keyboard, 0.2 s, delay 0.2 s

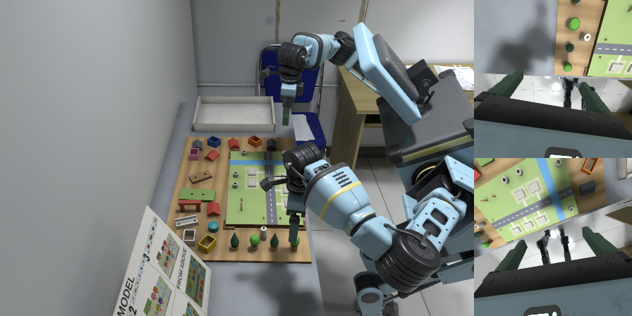R 166 682 1165, -1 100 0, 19 0 98, 110. L 148 767 736, -1 100 0, 20 1 98, 110. Base. Camera 952, -1 60 80, 100 1 0

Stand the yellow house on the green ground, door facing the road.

B 50 7 3.2
